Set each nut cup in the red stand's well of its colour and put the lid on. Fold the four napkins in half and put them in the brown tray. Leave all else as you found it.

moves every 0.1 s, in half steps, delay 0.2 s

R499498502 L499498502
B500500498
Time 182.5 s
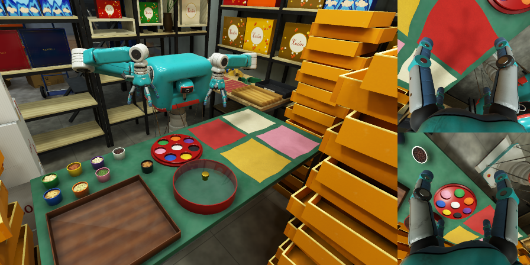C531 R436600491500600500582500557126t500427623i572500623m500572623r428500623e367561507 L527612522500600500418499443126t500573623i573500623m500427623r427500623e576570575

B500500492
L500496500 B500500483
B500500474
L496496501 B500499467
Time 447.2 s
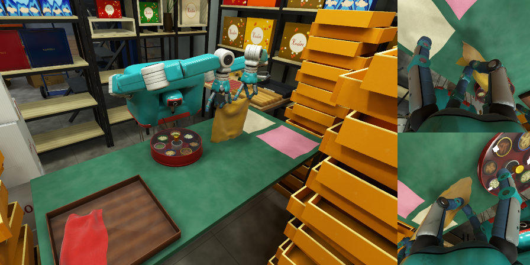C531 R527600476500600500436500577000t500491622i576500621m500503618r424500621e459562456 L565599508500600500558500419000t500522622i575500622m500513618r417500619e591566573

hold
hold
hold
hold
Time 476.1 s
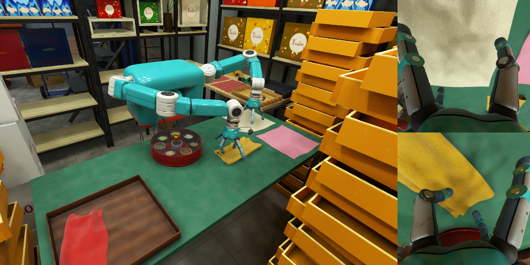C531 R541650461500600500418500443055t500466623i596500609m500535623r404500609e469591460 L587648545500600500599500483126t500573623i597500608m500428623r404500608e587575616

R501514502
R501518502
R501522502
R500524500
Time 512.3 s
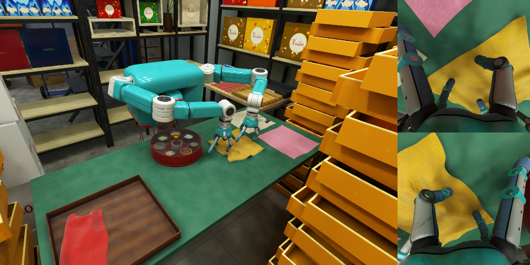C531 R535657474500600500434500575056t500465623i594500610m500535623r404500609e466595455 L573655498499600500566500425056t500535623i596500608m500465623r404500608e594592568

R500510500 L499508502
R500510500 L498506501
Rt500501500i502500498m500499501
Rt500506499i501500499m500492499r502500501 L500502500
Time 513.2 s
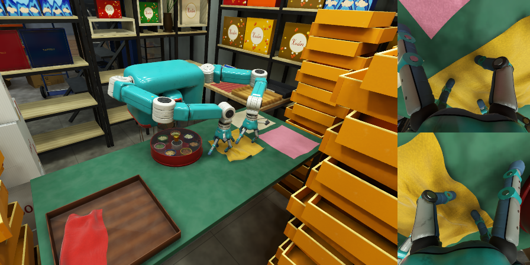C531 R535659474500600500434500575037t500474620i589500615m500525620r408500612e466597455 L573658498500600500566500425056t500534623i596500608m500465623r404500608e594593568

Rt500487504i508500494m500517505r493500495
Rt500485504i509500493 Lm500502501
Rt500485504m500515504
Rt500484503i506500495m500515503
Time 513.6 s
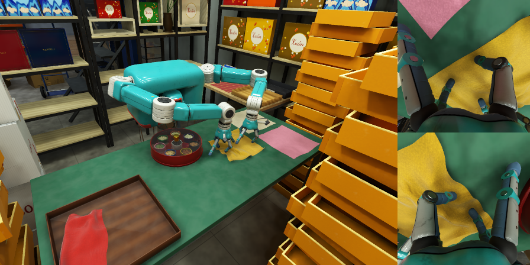C531 R535659474501600500434501575037t500473621i589500615m500524620r408500612e466597455 L573658498500600500566500425056t500534623i596500608m500465623r404500608e594593568

Rt500484503m500516503 Lm500502500
Rt500484503m500517503
Rt500497502m500503503 Lt500495500m500507500
Rt500502501m500500502 Lm500506500
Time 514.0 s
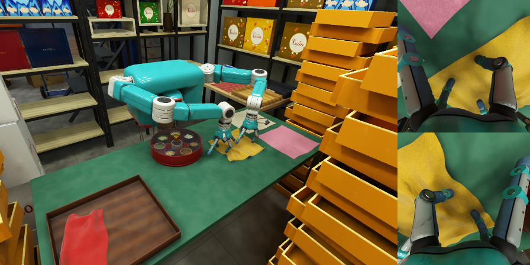C531 R535659474501600500434501575048t500468622i596500609m500529621r404500609e466597455 L573658498500600500566500425056t500535623i596500608m500465623r404500608e594593568

Rt500503501m500498502 Lt500494500
Rt500504500m500497501 Lt500494499m500501499
Rt500505500 Lt500494499
R498510501t500505500m500501501 Lt500494499
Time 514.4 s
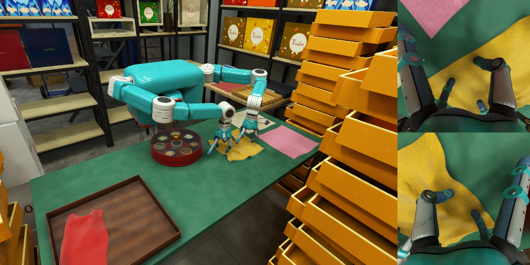C531 R535658474501600500434500575048t500469623i596500608m500530622r404500608e466596455 L573657498500600500566500425052t500531624i596500608m500466624r404500608e594593568

Rt500507498i499500500m500491498r501500501 Lt500499500m500502500
Rt500518493i497500502m500475490r505500504 Lt500488496i498500502m500518495r501500501
Rt500527486i495500504m500463480 Lt500478490i495500504m500532486r502500502
Rt500526486i495500504m500468480r505500504 Lt500472484i495500504m500538478r505500504
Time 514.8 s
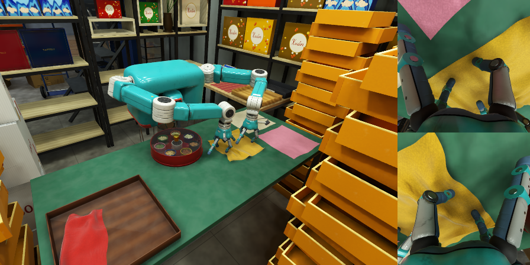C531 R535658474500600500434500575044t500471623i595500609m500529622r404500609e466596455 L574658498500600499566500425049t500529623i596500608m500467623r404500608e594593568

Rt500516492i495500504m500482489r505500504 Lt500479489i495500504m500527484r505500504
Rt500488508i504500497m500514511r496500497 Lt500489496i495500504m500513495r505500504
Rt500498503i502500499m500501505r498500498 Lt500512510i505500496m500485513r496500497
Rt500512495i497500502m500486493r502500502 Lt500508508m500487511
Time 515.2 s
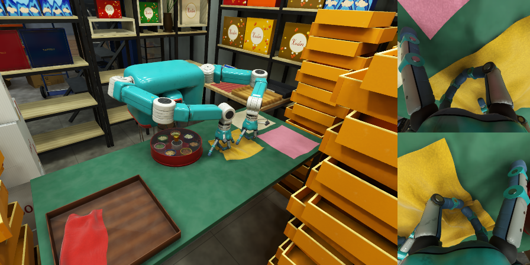C531 R535660474500600500434500575000t500491616i590500613m500503611r410500614e466597455 L573658498500600500566500425000t500506614i591500613m500497611r409500612e594594568

Rt500518491m500474481r505500504 Lt500501506m500490509
R499498502t500517491i495500504m500476483r505500504 Lt500493502m500498503
R499498502t500517490i494500504m500475481r505500504 Lt500491501m500502501
Rt500518489m500474480r504500503 Lt500496500m500504500
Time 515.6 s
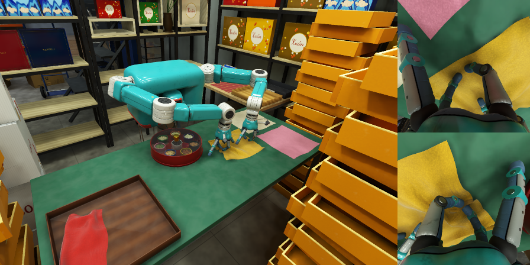C531 R535660474500600500434500575000t500492618i589500614m500504617r410500614e466597455 L573658498500600500566500425010t500510622i596500609m500486622r405500609e594594568

Rt500519488i495500503m500474478 Lm500504500
Rt500520487i495500503m500473477 Lm500504500
Rt500520486i495500503m500472476 Lm500504500
Lm500505500
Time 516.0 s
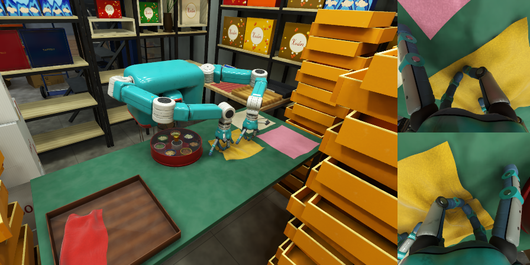C531 R535659474500600500434500575000t500493620i583500618m500504619r415500617e466597455 L574658498500600499566500425003t500506623i596500609m500490623r404500609e594593567

Lm500505500
Lm500506500
Rm500472475 Lt500496498m500508498
R499504502t500517487i501500499m500475478r499500500 L500502500t500497498m500505497
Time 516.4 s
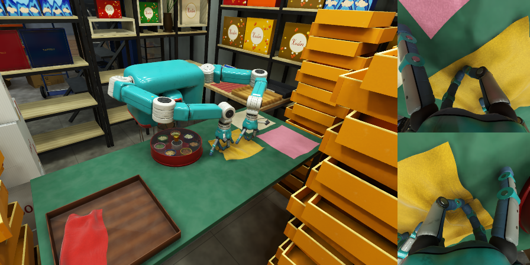C531 R535659474500600500434501575000t500493620i579500621m500504619r415500618e466597455 L573657498500600500566500425000t500506623i596500609m500494624r404500609e594593567

R499498502t500503496i507500496m500492492r496500497 L502498499t500508500m500493499
R499494502t500484502i514500491m500517502r491500493 L502492499t500519501m500479500
R499488502t500476503i514500490m500528504r490500492 L500486500t500524500m500474500
R499486502t500476504i510500492m500529505 L499486502t500518500
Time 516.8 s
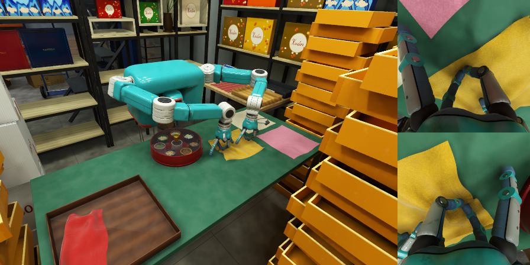C531 R535659474500600500434500575000t500492619i583500618m500504619r414500617e466597455 L573657498499600500566501425004t500510623i596500609m500493623r404500609e594593568

R498488501t500488501i504500497m500517502r494500495 L499488502
R498490501i503500497r494500495 L501490502
R498490501i503500497r497500497 L500492500
R499492502r498500498 L499492502
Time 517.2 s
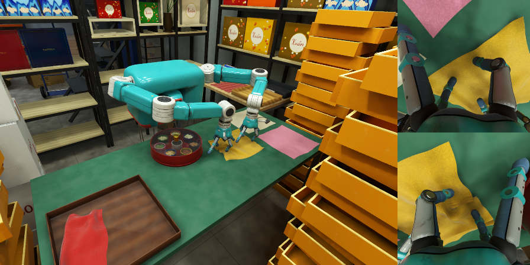C531 R535657474500600500434500575049t500468623i593500611m500531623r407500611e466595455 L573655498499600500566500425048t500531623i596500609m500470623r404500609e594592568

R499494502 L499492502
R499494502
R500492500r497500497 L500494500
R500492500 L500492500
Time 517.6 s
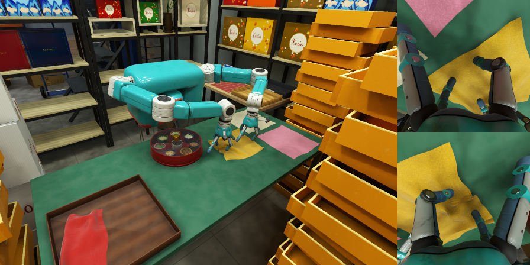C531 R535656474500600500434500575050t500468623i596500609m500532623r406500610e466595455 L573654498499600500566500425049t500531623i596500609m500468623r404500609e594592568

L498492501
R499494502 L498492501
R499492502 L498492501
R498490501 L501492502
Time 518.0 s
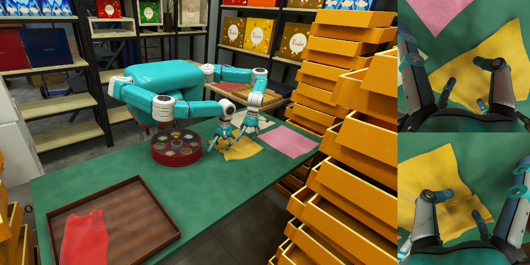C531 R535655474500600500434500575050t500468623i596500609m500532623r406500610e466594455 L573653498499600500566500425050t500531623i596500609m500468623r404500609e594591568

R498492501 L499492502
R501492502 L498492501
R501494502
hold
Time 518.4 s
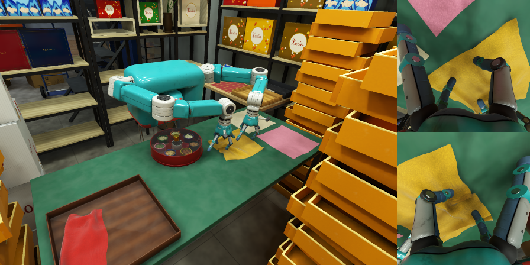C531 R535654474500600500434500575050t500468623i596500609m500532623r406500610e465594455 L573652498499600500566500425050t500531623i596500609m500468623r404500609e594591568

hold
R499494496500502500500 L503494497
R502490491500504500500 L507492494
R503484482500508500500 L511488486500498500500
R504480478500512500500 L516486483
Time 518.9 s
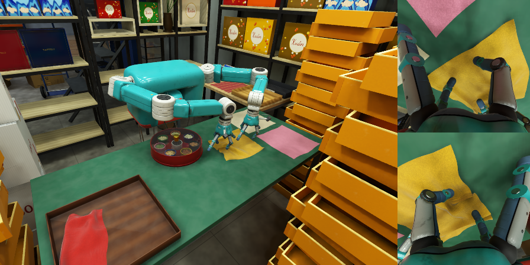C531 R535653473500600500435500576050t500468623i596500609m500532623r406500610e465593455 L574651498499600500566500425050t500531623i596500609m500468623r404500609e594591568

R507478475500512500500 L519484480499498498500
R509482474500512500500 L518484476499498498500
R510488478499514498500 L517488474
R511494480499514498500 L519492473500498500500
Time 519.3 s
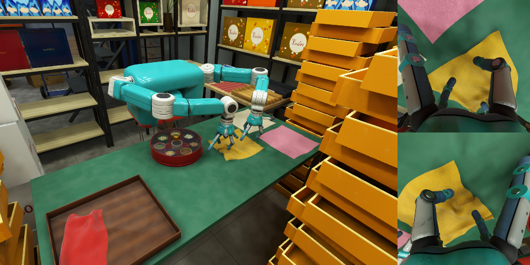C531 R536649468500600500441500581050t500468623i596500609m500532623r406500610e465591455 L578649493500600500567500426050t500531623i596500609m500468623r404500609e593590565

R511498482499514498500 L517496474
R512500484502514499500 L517500472
R511500482502514499500 L517502472
R511500482499514498500 L517502472
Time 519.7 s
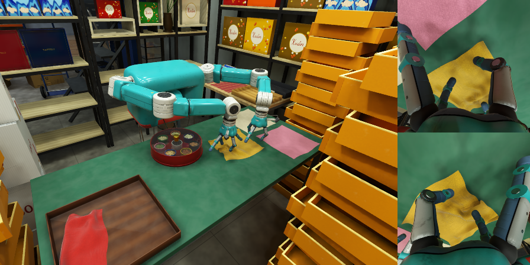C531 R539649464501600500450500586050t500468623i596500609m500532623r406500610e466591456 L581648487500600500568500427050t500531623i596500609m500468623r404500609e592590560

R511500486499512498500 L514500477
R509500489499510498500 L511500480
R507498494 L507500488
R503498497500504500500 L504500493
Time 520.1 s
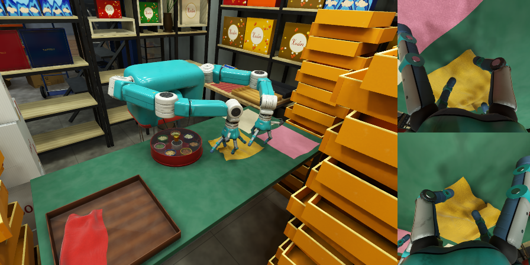C531 R541650460501600501458499591050t500468623i596500609m500532623r406500610e468592458 L585649482500600500568500427050t500531623i596500609m500468623r404500609e590591555

hold
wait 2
R500500500 L498500501
R499504498 L498504501
R499510498498500501500 L498510499
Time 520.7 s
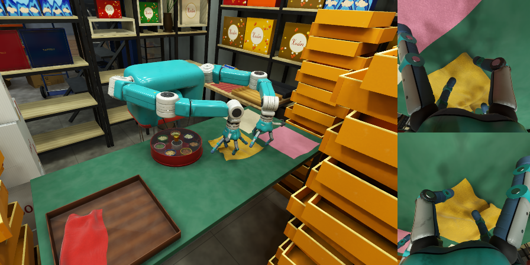C531 R542650459502600501461499592050t500468623i596500609m500532623r406500610e469592459 L586649480500600500568500427050t500531623i596500609m500468623r404500609e589592553

R499514498 L498514499
R500518500499500502500 L496516499
R499518498 L496516499
R500518500 L496516499
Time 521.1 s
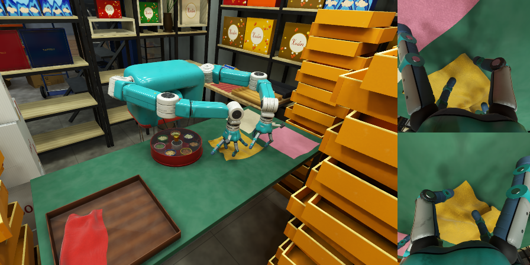C531 R542652459501600500461500592050t500468623i596500609m500532623r406500610e469593460 L586652480500600500568500427050t500531623i596500609m500468623r404500609e589593552

R500518500 L498516501
R501516502 L499514502
R500512500 L501512502
R498508501 L500506500
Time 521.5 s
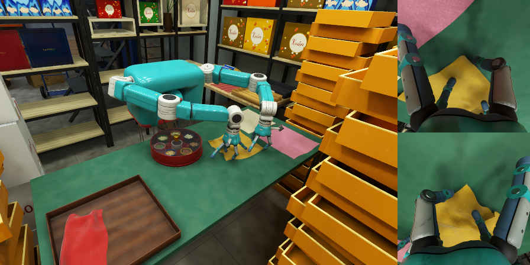C531 R542657458500600500461500592050t500468623i596500609m500532623r406500610e470596461 L585656479500600500568500427050t500531623i596500609m500468623r404500609e589595552

R499504502 L500502500
Rm500500501
hold
hold
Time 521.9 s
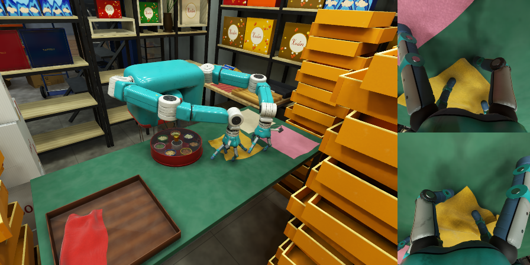C531 R542659458500600501461499592050t500468623i596500609m500531622r406500610e470597462 L585658479500600500568500427050t500531623i596500609m500468623r404500609e589596552

Rt500504500m500497501r498500498 L499502502t500495500m500504500
R499504502 L497502503
Rt500504501m500497501 L495502506t500494500
R499504502t500504501m500496501 L495502506t500494499m500504500
R497504503t500504500 Lt500494499m500504500
R497504505t500506500m500496501 L495502506t500494499m500504500
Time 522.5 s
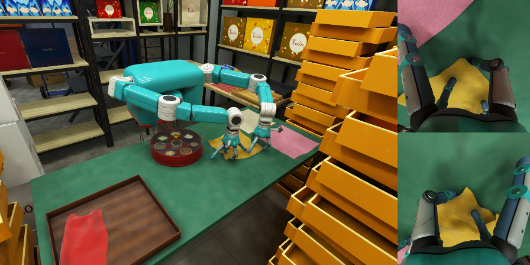C531 R542659459500600501461499592044t500472623i596500609m500530622r406500611e470597462 L585658480500600500568500427044t500528624i596500609m500470623r404500609e589596552

Rt500506499m500495500 Lt500495500m500504500
R499504502t500506500 L497502505m500504501
R497504503t500505500m500495500 L497502505t500496501
R499504502t500505500 L497502503t500496500m500503501
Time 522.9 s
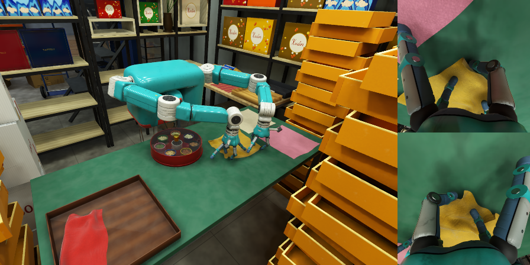C531 R542659460500600501461499592036t500477623i596500609m500526623r406500611e470597461 L584658481500600500568500427033t500521623i596500609m500474622r404500609e589596553

R499504502t500505500m500496501 L497502503t500495500m500504500
Rt500505500m500501501 L495504506t500494499m500505500
R499504502t500506499 Lt500495500m500505500
R497506503t500506499 L497504505t500495500m500505500
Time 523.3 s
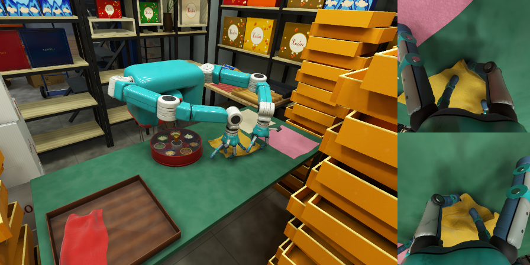C531 R541659460500600501461500592027t500482624i596500609m500523623r406500611e470597461 L583658481500600500568500427026t500517623i596500609m500478623r404500609e589596553

R497506505t500506499 L497502505t500495500m500500501
R497504505t500505500 L497504505t500494500m500499500
Rt500505500 Lt500494500
Rt500506500 Lt500494499
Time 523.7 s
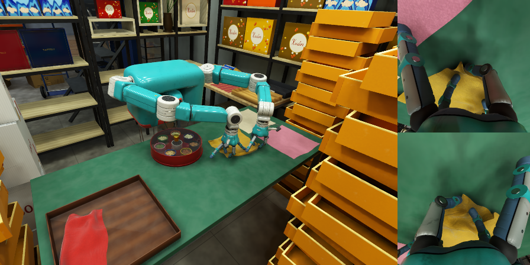C531 R541659460500600500461500592021t500488623i596500609m500523623r406500611e469597460 L583658482500600500568500427017t500512624i596500609m500481623r404500609e590596554

Rt500507499 Lt500493499
Rt500508499 Lt500493499
Rt500509498 Lt500494499
Rt500509498 Lm500501500
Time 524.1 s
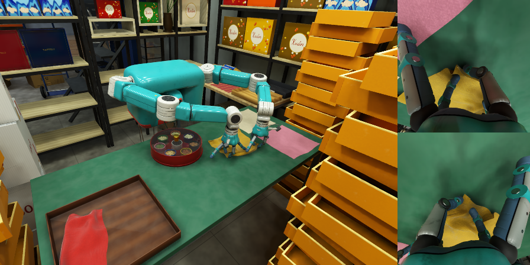C531 R541658460501600499461501592020t500490625i596500609m500524623r406500611e469596460 L583658482500600499568499427013t500506624i596500609m500480623r404500609e590596554

Rt500509495m500492497 Lt500488492i499500501m500516493r502500502
Rt500517488i497500503m500477489r500500499 Lt500480484i496500503m500529482r505500504
Rt500523481i495500504m500466479r502500502 Lt500478480i494500505m500534474
Rt500520482i495500504m500469478r505500504 Li495500504m500532476r505500504
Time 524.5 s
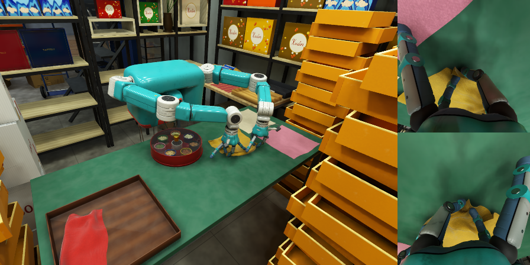C531 R541659460501600500461501592011t500498624i596500609m500523623r406500611e469597460 L583658482500600500568500427003t500499622i596500609m500483622r404500609e590596554

Rt500519483i495500504m500471480r505500504 Li495500504m500531477r505500504
R499500502i495500504r505500503 Lt500480482i495500504r505500504
Ri494500504r504500503 L498498501i494500504r506500504
Ri494500504r503500502 Lr506500504
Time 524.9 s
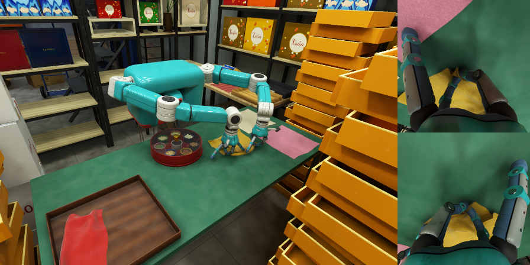C531 R541659461500600500461500592000t500503620i591500613m500515620r411500614e469597460 L583658482500600500568500427000t500497620i590500614m500486620r410500614e590596554

Ri494500504r504500503 Lr505500503
R499498502i494500503r502500501 Li496500502r505500503
R498492501500498500500i495500503 L499492502i496500502
R498484501499496498500i496500502 L499482502i496500502r503500502
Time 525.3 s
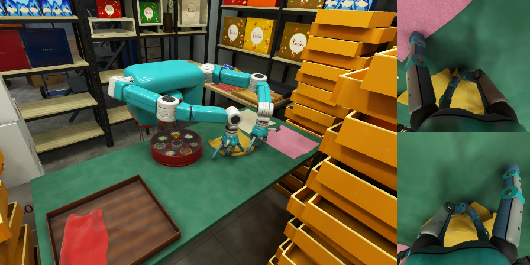C531 R541659461500600500461500592000t500503620i584500618m500515620r415500618e469597460 L583658482500600500568500427000t500497620i584500618m500486620r417500618e590596554

R498472501499494496500i496500502r497500498 L499470504i496500502
R498462499499492496500 L497462505500502500500i496500502
R497456497499490496500 L497458505r500500499
R497456497499490496500i498500501r497500498 L497458505500502500500i497500501r499500499
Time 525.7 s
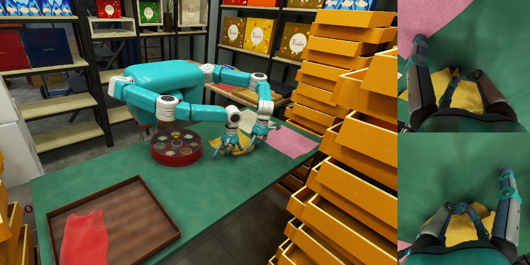C531 R541656461501600500458501591000t500503620i579500621m500515620r419500620e468595459 L583655482500600500568500427000t500497620i579500620m500486620r420500620e590595555

R499456496498490494500 L497458505499502498500r500500499
R499454498498492494500 L499456504498502499500r503500501
R499454498496492495500 L499456504497502497500
R499456498494492493500 L499456502497502497500r503500502
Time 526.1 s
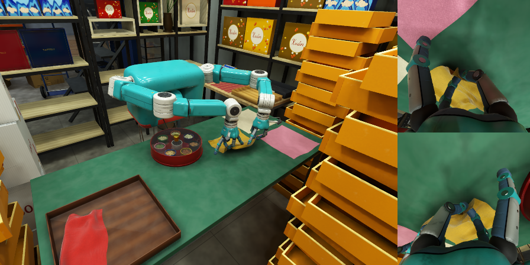C531 R541648460505600499452503588000t500503620i576500622m500515620r418500619e466590456 L582647483500600500567499426000t500497620i576500622m500486620r420500620e590590556

R499454496492494494500 L499454502495504497500r502500501
R499456496494494493500 L499456502495504497500
R499456496494492493500 L501456504497502497500
R499454496494492493500 L501456502497502497500
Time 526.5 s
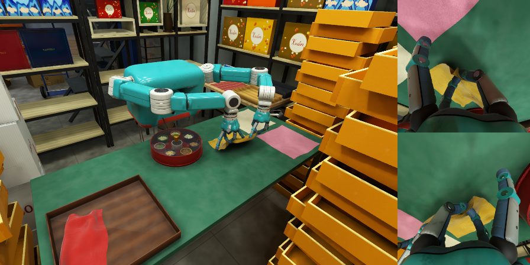C531 R541638459509599495448509585000t500503620i576500622m500515620r418500619e464585454 L582638484502600497565496425000t500497620i575500622m500486620r424500622e591586558

R501456496492494494500 L501456502495502497500
R501456498492494494500 L501456502495502497500
R503456495494494493500 L502458499497502497500
R503456491494494493500 L503458495495504497500
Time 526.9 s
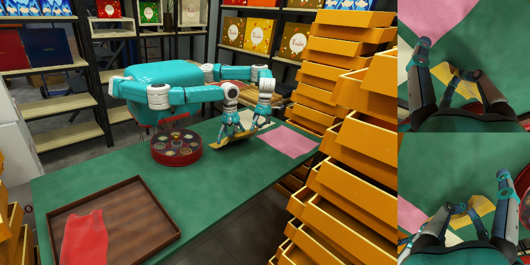C531 R542629457515599491444516581000t500503620i576500622m500515620r418500619e462580452 L583629484505600494564492424000t500497620i575500622m500486620r425500622e591582559

R505456488494496495500 L504458493494502495500
R507458489494498495500 L508458491494502493500
R511460486494498493500 L509458489494502493500
R510460484494498493500 L509460487493502496500
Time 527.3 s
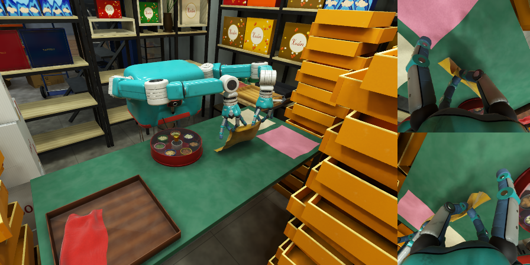C531 R543620455519597487441522578000t500503620i576500622m500515620r418500619e461575452 L583620483507599490562488423000t500497620i575500622m500486620r425500622e590578559

R510460484494498495500 L509460487493500496500
R511458486494498495500 L509460487493500496500
R511460486494498493500 L509460487494502493500
R511460486492498494500 L509462487494502493500
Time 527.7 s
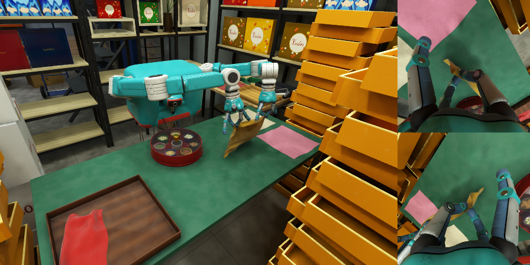C531 R545612452523596484441527576000t500503620i576500622m500515619r418500619e461571454 L586612480510598485561482423000t500497620i575500622m500486620r425500622e589575558

R510462484494498495500 L509462489494502495500
R509462487494498495500 L509464489493502496500
R507466488494498495500 L507468489494502495500
R507470489494498495500 L506472492494500495500
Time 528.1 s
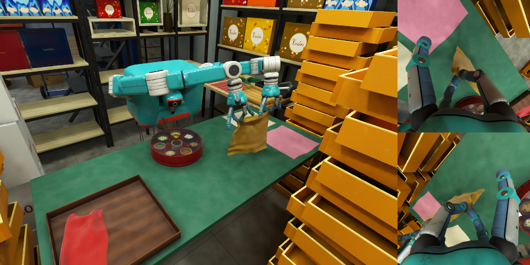C531 R548604448527594480441533574000t500503620i576500622m500515619r418500619e462567457 L588604477514597481559476423000t500497620i575500622m500486620r425500622e588572557

R506476492 L505476494
R505482496497500497500 L503482497497500497500
R501486498 L501486498
R499490498 L501490498
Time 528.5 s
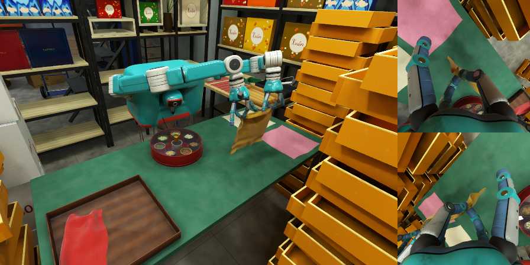C531 R549598446530593477441537572000t500503620i576500622m500515619r418500619e463565459 L590598474516596477558472424000t500497620i575500622m500486620r425500622e587570556

L500494500
R501496502
L499496502
hold
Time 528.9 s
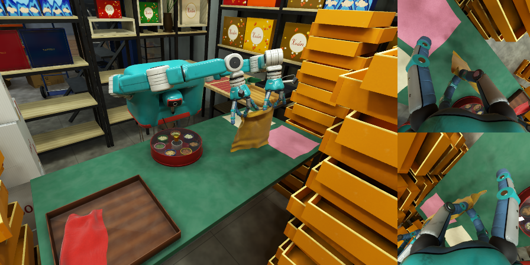C531 R550597445531592476442538572000t500503620i576500622m500515619r418500619e463564459 L590597474517596476558471424000t500497620i575500622m500486620r425500622e587569555

hold
hold
hold
hold
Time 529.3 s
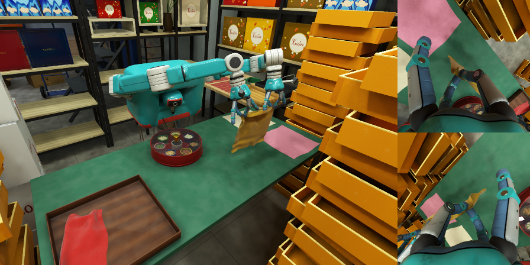C531 R550596445531592476442538572000t500503620i576500622m500515619r417500619e463564459 L590597474517596476558471424000t500497620i575500622m500486620r425500622e587569555

hold
hold
hold
hold
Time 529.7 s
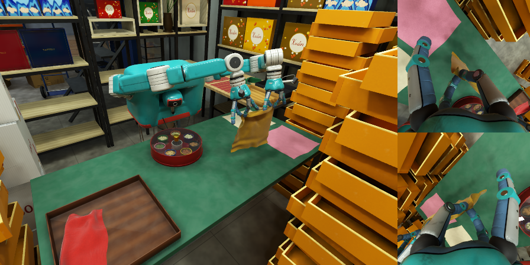C531 R550597445531592476442538572000t500503620i576500622m500515619r417500619e463564459 L590597474517596476558471424000t500497620i575500622m500486620r425500622e587569555

hold
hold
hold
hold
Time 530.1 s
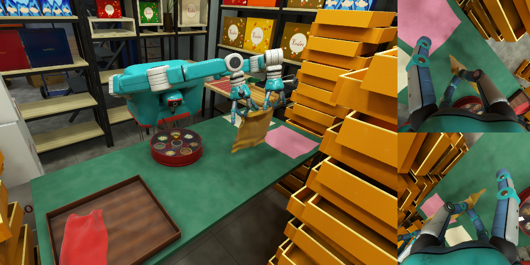C531 R550597445531592476442538572000t500503620i576500622m500515619r417500619e463564459 L590597474517596476558471424000t500497620i575500622m500486620r425500622e587569555

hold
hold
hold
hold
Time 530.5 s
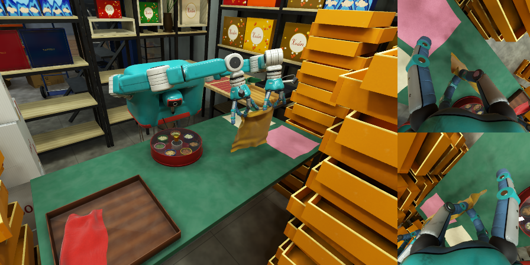C531 R550597445531592476442538572000t500503620i576500622m500515619r417500619e463564459 L590597474517596476558471424000t500497620i575500622m500486620r425500622e587569555

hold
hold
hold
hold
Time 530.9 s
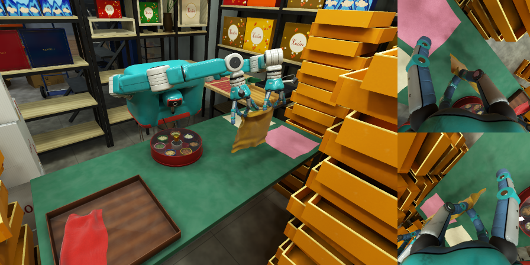C531 R550597445531592476442538572000t500503620i576500622m500515619r417500619e463564459 L590597474517596476558471424000t500497620i575500622m500486620r425500622e587569555

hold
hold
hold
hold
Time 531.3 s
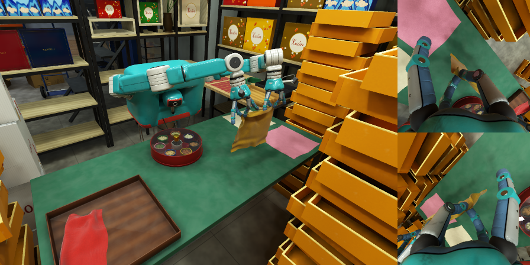C531 R550597445531592476442538572000t500503620i576500622m500515619r417500619e463564459 L590597474517596476558471424000t500497620i575500622m500486620r425500622e587569555

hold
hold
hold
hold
